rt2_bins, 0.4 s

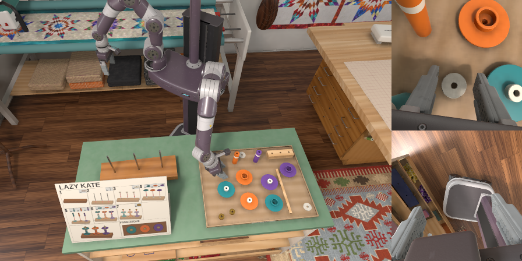R 205 -418 1031, 0 0 -100, -93 -38 0, 94. L 401 439 888, -31 43 -85, 80 60 1, 49. Base. Camera 993 588 2021, -53 -28 -80, -50 87 2

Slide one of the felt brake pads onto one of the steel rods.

0 128 128 128 128 128 128 0 127 129 117 127 128 128 123 128 128 128
